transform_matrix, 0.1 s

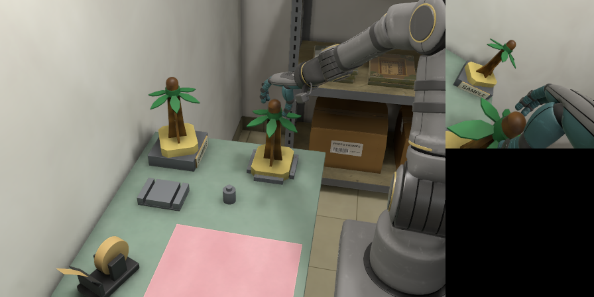R 362 -392 948, 21 -12 -97, 84 -49 24, 50, tips 12 8 105, 18 70 106, 3 70 105. Base. Camera 205 640 1586, 22 -78 -59, -97 -25 -3
matrix: 0.502 0.839 0.208 0.362 0.865 -0.487 -0.122 -0.392 -0.001 0.242 -0.970 0.948; gripper: 0.050; thumb: 0.012 0.008 0.105; index: 0.018 0.070 0.106; middle: 0.003 0.070 0.105
base: 0.000 0.000 0.000

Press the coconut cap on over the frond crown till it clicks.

matrix: 0.502 0.839 0.209 0.362 0.865 -0.487 -0.123 -0.391 -0.002 0.243 -0.970 0.954
